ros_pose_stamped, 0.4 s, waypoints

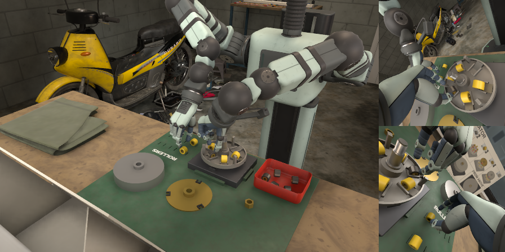R 519 -120 48, 1 -2 -100, 100 0 1, 16, tips 12 20 104, 13 59 105, 6 37 62, -8 34 55. L 538 -14 86, 1 0 -100, 50 87 0, 14, tips 12 -21 104, 12 -58 105, 5 -36 62, -9 -34 55. Base. Camera 1122 312 519, -72 -49 -49, -57 82 1
right_pose: {position: {x: 0.5195, y: -0.1204, z: 0.0481}, orientation: {x: 0.708, y: 0.706, z: -0.002, w: 0.009}}
right_gripper: {position: 0.0157}
right_thumb: {thumb_x: 0.0122, thumb_y: 0.0198, thumb_z: 0.1040}
right_index: {index_x: 0.0129, index_y: 0.0593, index_z: 0.1050}
right_middle: {middle_x: 0.0056, middle_y: 0.0369, middle_z: 0.0618}
right_ring: {ring_x: -0.0085, ring_y: 0.0337, ring_z: 0.0553}
left_pose: {position: {x: 0.5381, y: -0.0138, z: 0.0858}, orientation: {x: 0.256, y: 0.967, z: -0.001, w: 0.003}}
left_gripper: {position: 0.0135}
left_thumb: {thumb_x: 0.0123, thumb_y: -0.0210, thumb_z: 0.1042}
left_index: {index_x: 0.0124, index_y: -0.0579, index_z: 0.1050}
left_middle: {middle_x: 0.0054, middle_y: -0.0364, middle_z: 0.0621}
left_ring: {ring_x: -0.0085, ring_y: -0.0337, ring_z: 0.0552}
base: {forward: 0.0000, left: 0.0000, turn_left: 0.000}

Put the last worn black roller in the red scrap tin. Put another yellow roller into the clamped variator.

right_pose: {position: {x: 0.5204, y: -0.1204, z: 0.0248}, orientation: {x: 0.710, y: 0.704, z: -0.003, w: 0.008}}
right_gripper: {position: 0.0050}
right_thumb: {thumb_x: 0.0126, thumb_y: 0.0245, thumb_z: 0.1041}
right_index: {index_x: 0.0129, index_y: 0.0549, index_z: 0.1051}
right_middle: {middle_x: 0.0056, middle_y: 0.0370, middle_z: 0.0619}
right_ring: {ring_x: -0.0084, ring_y: 0.0333, ring_z: 0.0549}
left_pose: {position: {x: 0.5389, y: -0.0149, z: 0.0654}, orientation: {x: 0.262, y: 0.965, z: -0.001, w: 0.004}}
left_gripper: {position: 0.0044}
left_thumb: {thumb_x: 0.0124, thumb_y: -0.0274, thumb_z: 0.1042}
left_index: {index_x: 0.0125, index_y: -0.0517, index_z: 0.1051}
left_middle: {middle_x: 0.0054, middle_y: -0.0366, middle_z: 0.0622}
left_ring: {ring_x: -0.0085, ring_y: -0.0337, ring_z: 0.0553}
base: {forward: 0.0000, left: 0.0001, turn_left: 0.000}
